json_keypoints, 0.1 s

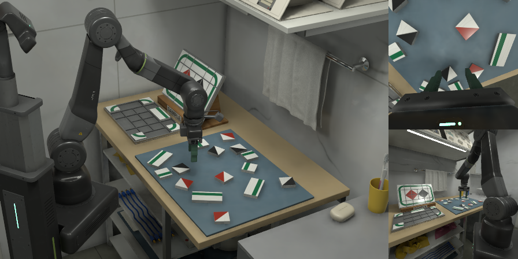R 301 -350 92, 1 1 -100, -85 -53 -1, 58. Base. Camera -1330 -1089 1215, 79 36 -50, 42 -91 2
{"arm": {"points": [300.3, -351.0, 212.4, 334.2, -329.2, 92.8, 268.1, -370.6, 92.0]}, "base": [0.0, 0.0, 0.000]}

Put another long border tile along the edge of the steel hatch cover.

{"arm": {"points": [263.0, -384.5, 203.2, 297.3, -365.8, 83.2, 229.1, -403.7, 83.2]}}
